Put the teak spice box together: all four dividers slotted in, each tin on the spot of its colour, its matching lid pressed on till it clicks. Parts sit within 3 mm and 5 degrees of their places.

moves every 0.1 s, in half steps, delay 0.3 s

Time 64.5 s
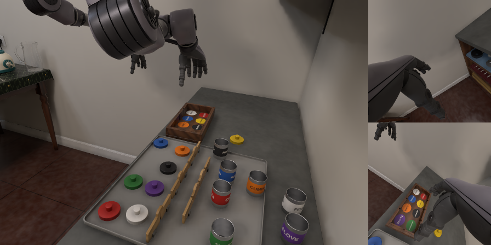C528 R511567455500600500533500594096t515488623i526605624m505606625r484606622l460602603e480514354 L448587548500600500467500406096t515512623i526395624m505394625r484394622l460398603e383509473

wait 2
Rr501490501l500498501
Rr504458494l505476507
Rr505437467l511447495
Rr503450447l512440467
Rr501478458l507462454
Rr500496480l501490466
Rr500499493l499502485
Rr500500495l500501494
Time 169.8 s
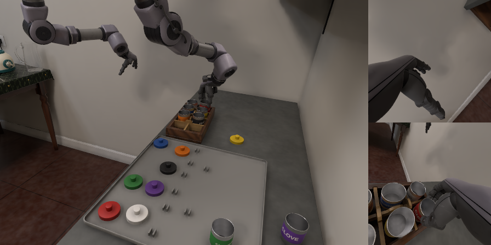C528 R534609498500600500462500593042t515518624i523576625m505575625r488543555l472540551e490523433 L429595571468589533450514414096t515512623i526395624m505394625r484394622l460398603e366536488

Rt500499500i500501500m500501500
Rt500498500i500503500m500503500
Rt500494500i501506500m500506500r500499503l500499502
R500486498500502500500t500495500i500505500r500499505l500499504
R501456494500504500500t500497500r500499506l500499504
R499444478500510500500m500502500r500499506l500499505
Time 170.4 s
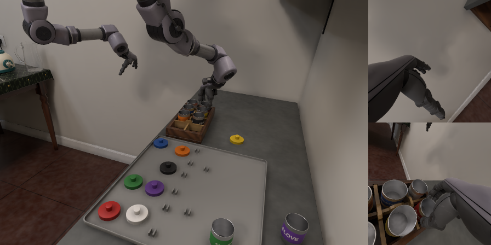C528 R535610498500600500462500593048t515515624i523578625m505577625r488543555l472540551e492521434 L429595571468589533450514414096t515512623i526395624m505394625r484394622l460398603e366536489

R500452455500522500500t500498500i500502500m500503500r500499505l500499504
R498470435498532500500r500499504l500499504
R498488427500536500500l500499502
R498502427500538500500
R500504426500538502500
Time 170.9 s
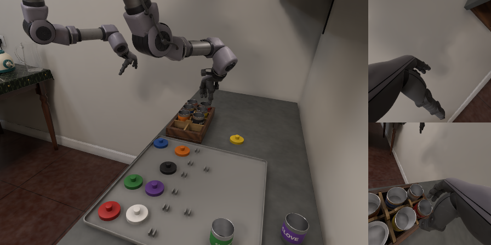C528 R535600491501600500474500597059t515510624i524584625m505584625r489541564l473538558e483529424 L429595571468589533450514414096t515512623i526395624m505394625r484394622l460398603e366536489

R498504427500536502500
R500504426500536500500
R500504426500538500500
R500504426500538500500
R498504429500536500500
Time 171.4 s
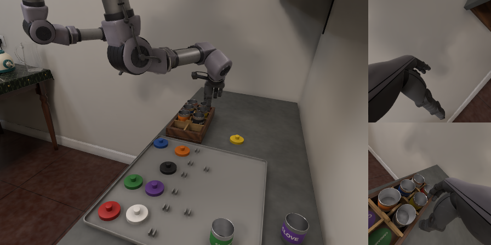C528 R534600471500600500509500600061t515509624i524585625m505585625r489540566l473538559e471537402 L429595571468589533450514414096t515512623i526395624m505394625r484394622l460398603e366536489

R498504427500536500500
R500504426498538498500
R500504426498538498500
R499504431500536500500
R498504429500536500500
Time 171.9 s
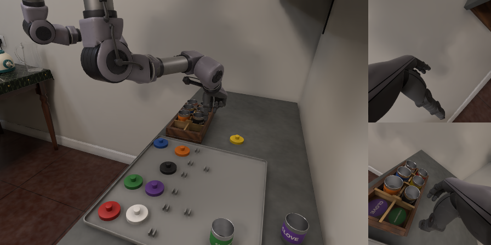C528 R534600450500600500544500590061t515509624i524585625m505585625r489540566l473538559e462537383 L429595571468589533450514414096t515512623i526395624m505394625r484394622l460398603e366536489

R498504427500536500500
R498502427500538500500
R500502428500538500500
R500504428500536500500
R500504426500536500500
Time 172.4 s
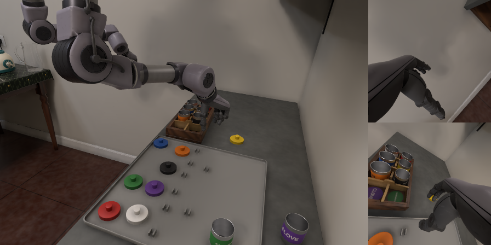C528 R534601432500600500569500572061t515509624i524585625m505585625r489540566l473538559e455533367 L429595571468589533450514414096t515512623i526395624m505394625r484394622l460398603e366536489

R499504424500538498500
R498504427498538498500
R498504429500538500500
R500504428500538500500
R500504426500538500500
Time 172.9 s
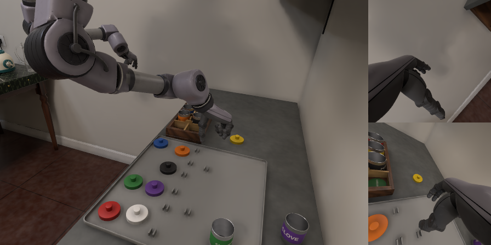C528 R534602410500600500591499540061t515509624i524585625m505585625r489540566l473538559e451526354 L429595571468589533450514414096t515512623i526395624m505394625r484394622l460398603e366536489

R498502427500538500500
R498502427500538500500
R498504429500536500500
R501504430500536500500
R500502428498538500500
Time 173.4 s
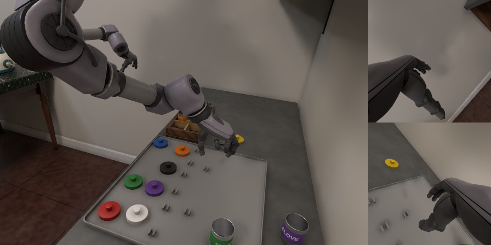C528 R533603392500600500600500509061t515509624i524585625m505585625r489540566l473538559e451519343 L429595571468589533450514414096t515512623i526395624m505394625r484394622l460398603e366536489

R500502428498538500500
R498504427500538500500
R497504425500538500500
R498502427500536500500
R500502428498536500500
